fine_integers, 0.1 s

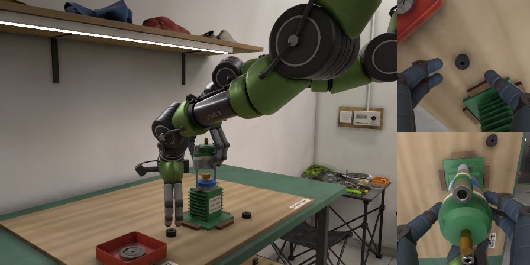R 642 4 178, 0 0 -100, -100 -3 0, 49, tips 0 -33 145, 12 34 146, -12 33 147. L 640 133 64, 0 0 -100, 77 -64 0, 57, tips 0 38 145, 12 -36 146, -12 -36 146. Base. Camera 60 715 366, 64 -76 -12, -76 -65 0
64166,399,17825,-22478,21908,-9,4898,0,-3280,14495,1151,3352,14619,-1152,3305,14666,64034,13318,6437,-28367,-13401,30,5674,0,3757,14519,1151,-3612,14642,-1151,-3642,14634,0,0,0

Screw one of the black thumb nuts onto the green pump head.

64144,462,17136,-22477,21903,-10,3378,0,-1265,13988,1151,1446,14211,-1151,1580,14316,64014,13312,6458,-28365,-13399,26,5723,0,3783,14522,1151,-3642,14644,-1152,-3672,14636,-11,0,-2
